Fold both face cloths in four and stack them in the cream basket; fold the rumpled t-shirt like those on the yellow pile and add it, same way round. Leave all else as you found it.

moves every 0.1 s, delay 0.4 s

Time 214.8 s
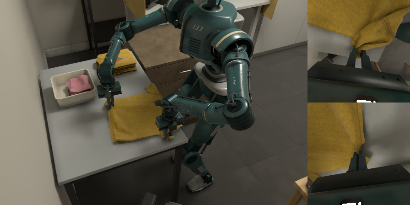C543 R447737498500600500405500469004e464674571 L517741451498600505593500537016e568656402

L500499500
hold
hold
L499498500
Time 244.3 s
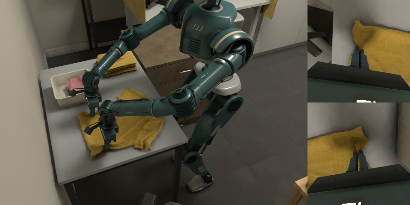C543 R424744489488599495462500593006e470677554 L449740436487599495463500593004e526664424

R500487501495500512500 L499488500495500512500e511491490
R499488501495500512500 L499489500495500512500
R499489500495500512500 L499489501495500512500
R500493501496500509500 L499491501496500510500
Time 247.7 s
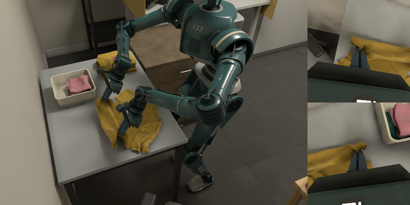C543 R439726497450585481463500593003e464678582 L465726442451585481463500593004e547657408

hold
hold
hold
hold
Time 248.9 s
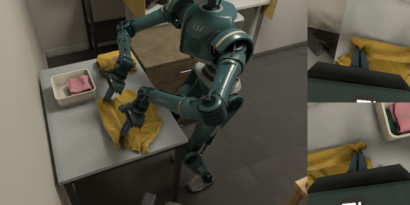C543 R441727497450585481463500593003e464678583 L466727443451585481463500593004e548658408

R477502490 L475502489
R477505490 L476504489
R480508491 L479508491
R485510493 L484511493e488503508
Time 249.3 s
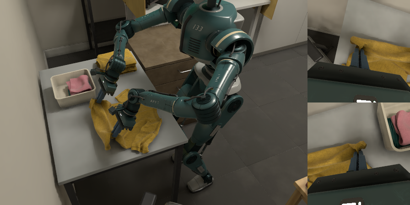C543 R430726492451585481463499593003e463676577 L455726438451585480462500593003e542658411

R492513496 L492514496
R498515500 L498514499
R503516501500499500500 L503516501
R505516502 L504515502
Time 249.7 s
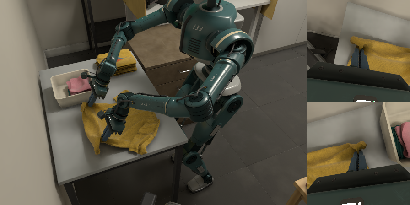C543 R422728489451585481463500593003e464675573 L446728434451585480462500593003e537659414

R506512503 L506512503
R508509503 L508509503
R510506504 L511507504
R512505505 L513505505
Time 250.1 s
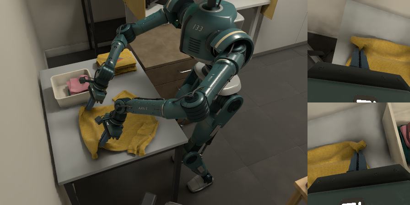C543 R420734488451585481463500593003e465678571 L444734433451585480462500593003e535661416

R514504506 L513504505
R514504506 L513504506
R513503506 L513503506
R512503506 L513503505e506498496
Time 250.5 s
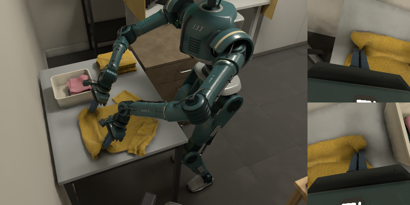C543 R424738489451585480462500593003e466681574 L448739435450585480462500593003e538664415

R513502506e499500507 L513502505
R513502505 L512502505
R510501504 L510502504
R507502503 L507501503
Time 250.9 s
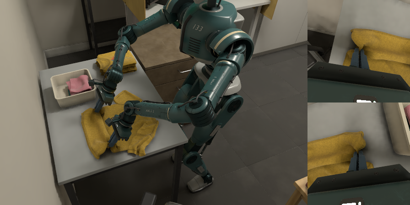C543 R430740492451585480463500593003e467683577 L454740437450585480462500593003e541664413

hold
L501500500
hold
hold
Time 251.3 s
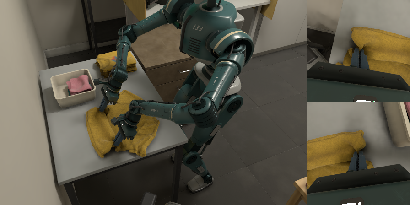C543 R434740494451585480463500593003e467683579 L459741439450585480462500593003e543664412

R500500500500500499514 L500501500500500499515
R500501500500500499511 L500502500500500498511
R500501500500500498500 L500502500500500498500
R500501500501500497509 L500501500501500498509
R499501501501500497500 L500501500501500497500
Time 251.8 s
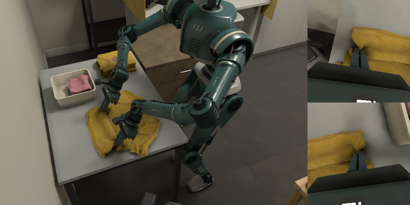C543 R435740494451585481463500593003e467683579 L459741439450585480462500593003e543664412

R499501501501500497517 L499501499501501497512
R499500501501500497500 L500500499501501497500
R499498501501500497510 L501499498502500496510
R499495502502500496500 L501495498502500495500
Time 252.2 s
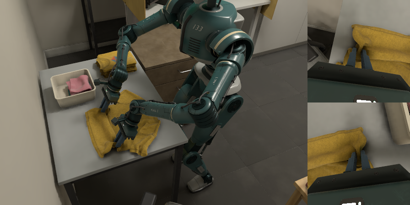C543 R435741494453586481463500593016e467683579 L459742439453586481462500593020e542664412

R498492502503500495504 L500491498502500495504
R498486501503500495500 L499486498502500495500
R496482500502500494500 L497483498503500494500
R492480499503500493500 L492479497503500493500
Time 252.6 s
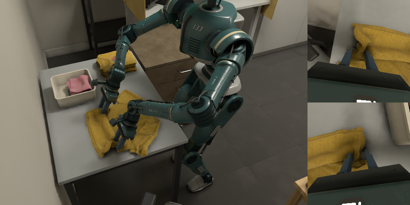C543 R435741494457589482462501593041e466683579 L459742439457589483463500593041e541663412

R488479497503501493500 L489479495502500493500
R486486495502500494500 L486486495502500494500
R484495494502500495500 L485495494502500495500e484497510
R480501494502500496500 L481501493502500496500e483500512
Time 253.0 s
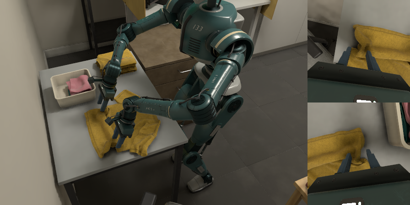C543 R433734495466593486462500593045e465678576 L458735438466593486463500593045e539659413

R478502493502500497500 L479502492502500497500e483501513
R480504494501500498500 L482503494501500497500
R486504495501500498500 L487502496500500498500
R492502498 L494502498
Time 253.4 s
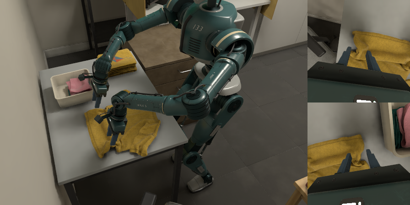C543 R427730493474596489463500593045e464674570 L452730435474596489463501593045e533657417

hold
hold
L500500500
R500501500
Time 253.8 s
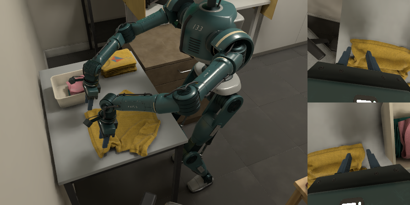C543 R420731491478597491463500593045e466673563 L446731433478597491463500593045e528658421

R500504497 L498504499
R500507495 L497508498
R499512494 L496513498501499500500
R498515493499500501500 L496515498
R498516495 L496517498
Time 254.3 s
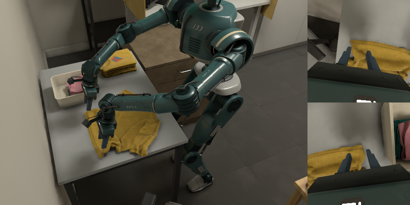C543 R419731491478597491463500593045e466673563 L445732433478597491463501593045e528658421

R498516497 L497517498
R498513499 L497513499
R499509499 L498509499
R499505500 L499505500
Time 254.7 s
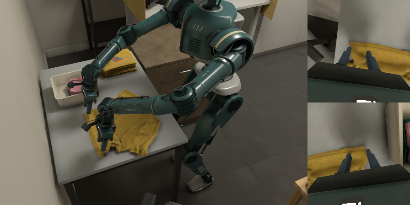C543 R419736488477597491463500593045e468675559 L444736432478597491462500593045e526661423

hold
R500500500
hold
hold
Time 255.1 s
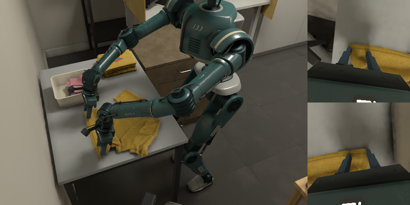C543 R418742487477597490463500593045e469677556 L443742431478597491462500593045e525665426

R500501500 L500501500
R499503500 L500503500
R499504500 L499504500
R499504499 L499504499
R499504499 L499504500
R499504499500500500493 L499504500500500500493
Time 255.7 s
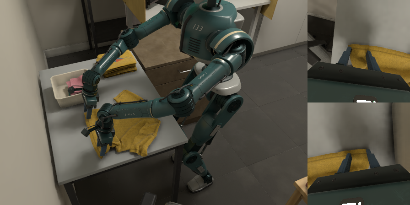C543 R418742487477597490463500593045e470677556 L443743432478597491462500593045e525665426

R500504498 L499503501
R500504497500500500490 L498503502500500500490
R500504497500500500490 L498504502
R500505497500500500490 L498505502500500500493
